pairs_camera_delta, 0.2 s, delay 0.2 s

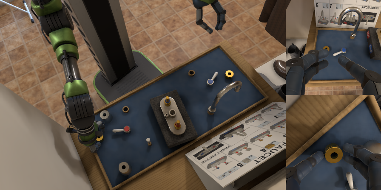R -176 170 926, 13 29 95, 7 -96 29, 37, tips 0 -28 145, 12 27 147, -12 26 146. L 268 -254 868, 39 89 24, -91 41 -8, 17, tips 0 18 145, 12 -17 147, -12 -16 147. Base. Camera 914, -12 -42 -90

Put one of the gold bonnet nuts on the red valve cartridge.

R: position x=-1 y=+0 z=+0 rotation rx=-0.2 ry=-0.1 rz=+0.7 grip=-9 thumb thumb_x=+0 thumb_y=+4 thumb_z=+0 index index_x=+0 index_y=-5 index_z=+0 middle middle_x=+0 middle_y=-5 middle_z=+0 | L: position x=+0 y=+0 z=+0 grip=+1 thumb thumb_x=+0 thumb_y=+0 thumb_z=+0 index index_x=+0 index_y=+0 index_z=+0 middle middle_x=+0 middle_y=+0 middle_z=+0 | base forward=+0 left=+0 turn_left=+0.0
